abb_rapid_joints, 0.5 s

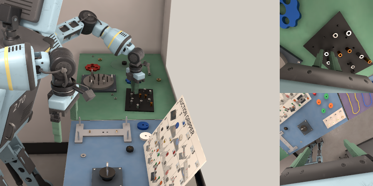R joints -1 135 35 96 132 -91 29, 436 -345 390, 0 0 -100, 0 -100 0, 110. L joints -44 109 35 87 101 -62 58, 440 548 32, 0 0 -100, 75 -66 0, 21. Torso joints 460. Base. Camera 833 -1208 1047, -18 85 -50, 97 23 4
T_ROB_R: MoveAbsJ [-0.9,135.4,35.2,96.0,132.2,-91.1,28.8], vmax, fine, tool0;
T_ROB_R: g_MoveTo 110.0;
T_ROB_L: MoveAbsJ [-43.6,108.7,35.4,87.4,100.5,-61.7,58.4], vmax, fine, tool0;
T_ROB_L: g_MoveTo 21.3;
Set_torso [459.7];
Set_base [0.0,0.0,0.0];

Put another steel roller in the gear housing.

T_ROB_L: MoveAbsJ [-43.7,108.8,35.4,87.3,100.6,-61.7,58.3], vmax, fine, tool0;
T_ROB_L: g_MoveTo 0.3;
Set_base [-0.2,0.2,0.0];
